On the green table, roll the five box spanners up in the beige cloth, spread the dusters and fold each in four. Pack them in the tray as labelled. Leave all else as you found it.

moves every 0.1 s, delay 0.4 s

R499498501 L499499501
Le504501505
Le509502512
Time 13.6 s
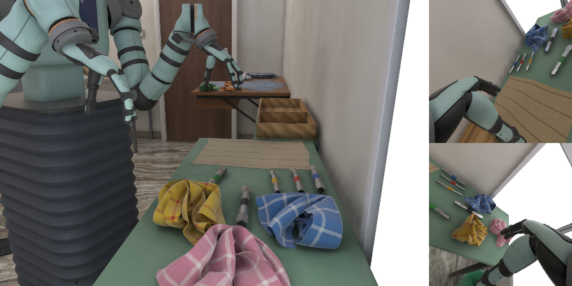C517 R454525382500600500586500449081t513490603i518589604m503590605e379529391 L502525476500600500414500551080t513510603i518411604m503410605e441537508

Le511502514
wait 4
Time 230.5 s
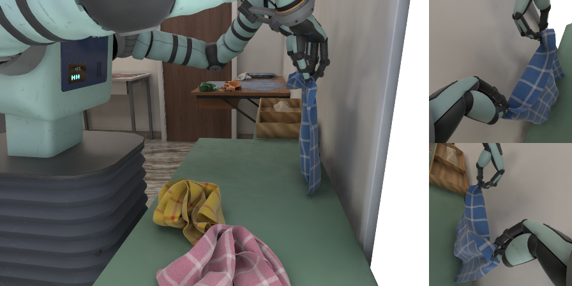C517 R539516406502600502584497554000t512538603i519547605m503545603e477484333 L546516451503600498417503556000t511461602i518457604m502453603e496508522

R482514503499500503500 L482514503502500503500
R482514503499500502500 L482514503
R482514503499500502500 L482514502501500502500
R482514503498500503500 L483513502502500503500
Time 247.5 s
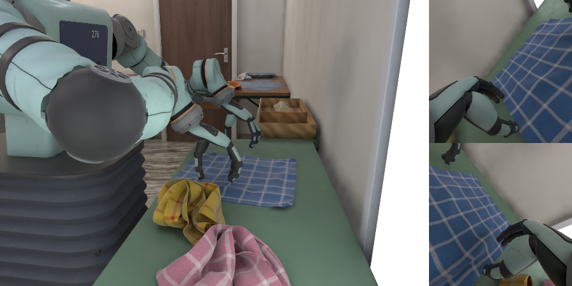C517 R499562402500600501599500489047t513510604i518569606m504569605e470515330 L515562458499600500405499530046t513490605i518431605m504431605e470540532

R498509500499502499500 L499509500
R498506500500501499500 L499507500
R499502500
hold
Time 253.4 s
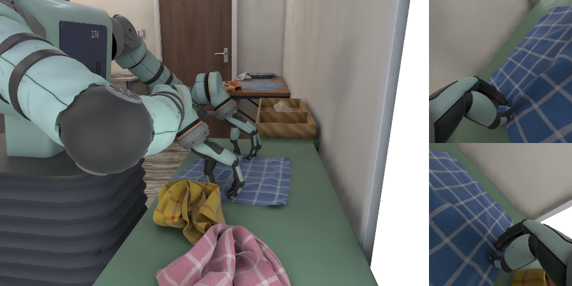C517 R501570401501600500597500474010t514531602i517552604m503555604e470519333 L517569456500600500404500528013t513473604i518448605m504447605e468542530

R499501500t499497502i500501501
Rt499496502i500502501
Rt499496501
Rt500496501m500501501
Ri500503501
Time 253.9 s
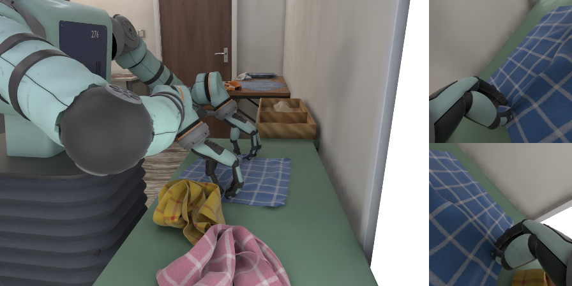C517 R502570401501600500597499474003t514535602i517548604m503552604e470519333 L517569456500600500404500528013t513473604i518448605m504447605e468542530

Rt500496501
Rt500501501i500501501m500500501 L499500500t500497499i500502500m500501500
Rt500506498i500497499m500498500 L499501500t500491497i499506498m500503499
R499501500t501511496i500494498m500496499 Lt501486495i499509497m500505498
Rt501508497 Lt501488496
Rt501505498i500497499m500498500
Rt500504499i500498500m500500501 L499501500i500505498
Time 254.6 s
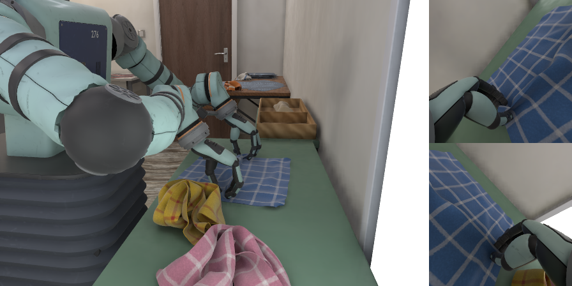C517 R501570401501600500597499474005t513533603i517549604m503551604e470519333 L517569456500600500404500528011t513472604i518449605m504447605e468542530

Rt500502500i500499500 Lt501493498
Rt500501500 Lt501495499i500504499m500502500
Rt501506498i500496499m500499500 Lt501493497i500506498m500503499
Rt501508497i500495498m500498499 Lt501492497m500504499
Rt501510496i500494498m500497499 Lt501491497i500507498
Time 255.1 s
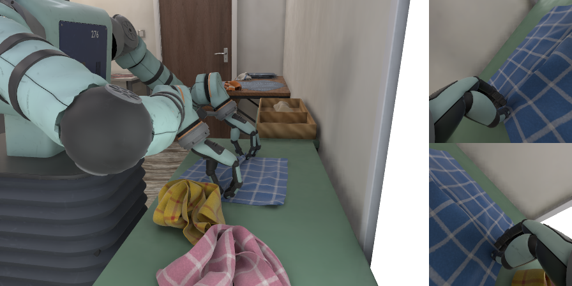C517 R501570401501600500597499474000t513535603i518547604m503548604e470519333 L517570456500600500404500528001t513466602i518453604m503450604e468543530

R499500500i500493498
hold
R499501501 Lm500504499
Rt501511496 Lt501490496i499507497
R499501500m501497499
hold
Ri499493497
hold
R499500500 L500500500
R499497500 L500497500
R500494499 L500494500
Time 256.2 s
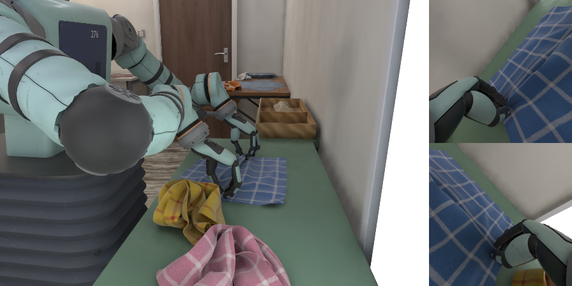C517 R501570401501600500597499474000t513535603i518547604m504548604e470519333 L517570456500600500404500528001t513466602i517453604m503451604e468543530

R500491499 L500492500i500508497
R500490500 L499490500m500503499
R500488500 L499488500
R501487500500499500500 L499487500500499500500
R502487499500498500500 L500486500
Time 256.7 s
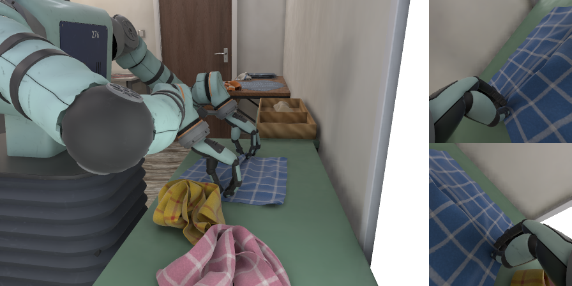C517 R502568401500600500597500474000t513535603i517547604m504548604e470518333 L517568456500600500404500528001t513465602i517453604m503452604e469542530

R502486499 L500486500500499500500
R502486499500499500500 L500486500
R502489500 L500489500
R500494500500499500500 L499494500
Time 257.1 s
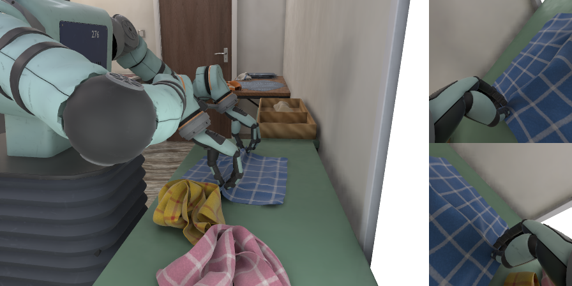C517 R503563401500600500597500476000t513535603i517547604m504548604e471515332 L517563456500600500404500527001t513466602i517453604m503452604e471540530

hold
hold
hold
hold
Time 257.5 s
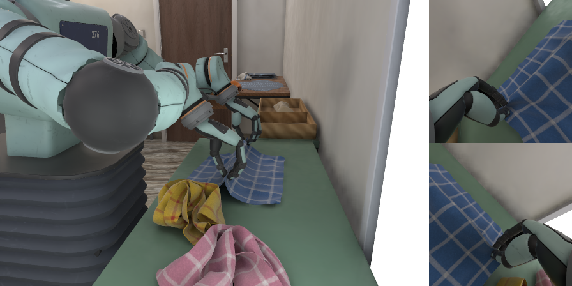C517 R504559401500600500597500477000t513535603i517548604m504548604e472512331 L518559456500600500404500527001t513466602i517453604m503452604e473539530

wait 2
R503487500500499500500 L501486501500499500500
R507475500500498500500 L502475501
R507472500500497500500 L503472501500499500500
R507472500500497500500 L503471502
R508472500500497500500 L502471502500499500500
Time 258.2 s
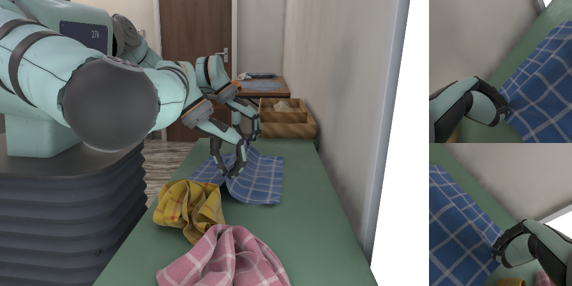C517 R505555401500600500598500478000t513535603i517547604m504548604e472511331 L518555456500600500403500526001t513466602i517453604m503452604e474538530

R508473500499497500500 L503473502
R512479501499498499500 L509480503500499499500
R517487502500498498500 L515487503500499498500
R520490502500498498500 L517489502499499498500
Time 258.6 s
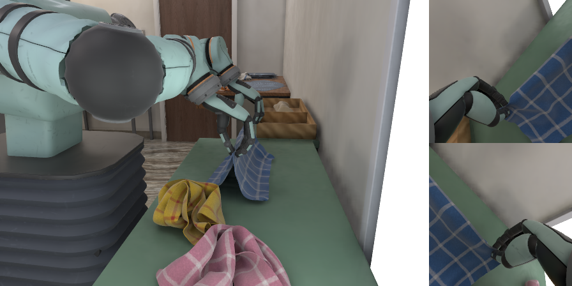C517 R509543401500600500599500483000t513535603i517547604m504548604e474502331 L520543457500600500403500524001t513466602i517453604m503452604e480531529

R520490501500499498500 L517490502499499498500e503501495
R520490502500499497500 L517490503500499497500e503502494
R519491502500498497500 L517490503
R518494501500499497500 L516494501499500497500
